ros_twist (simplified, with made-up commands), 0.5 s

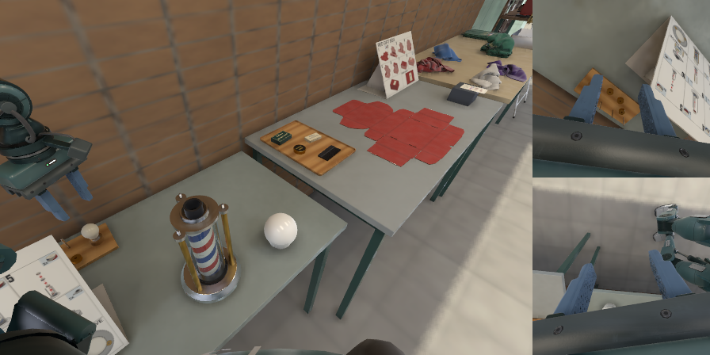R 329 -310 431, 0 0 -100, -100 9 0, 64. L 273 498 313, 0 0 -100, -100 -7 0, 44. Base. Head 22 41. Camera 107 32 669, 70 28 -66, 38 -93 0

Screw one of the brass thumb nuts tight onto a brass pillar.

right_twist: {linear: {x: 0.000, y: 0.000, z: 0.000}, angular: {x: 0.00, y: 0.00, z: 0.00}}
right_gripper: {position: 0.064}
left_twist: {linear: {x: 0.000, y: 0.000, z: 0.000}, angular: {x: 0.00, y: 0.00, z: 0.00}}
left_gripper: {position: 0.044}
cmd_vel: {linear: {x: -0.063, y: 0.058}, angular: {z: -0.140}}
head: {pan: 0.00, tilt: 0.00}
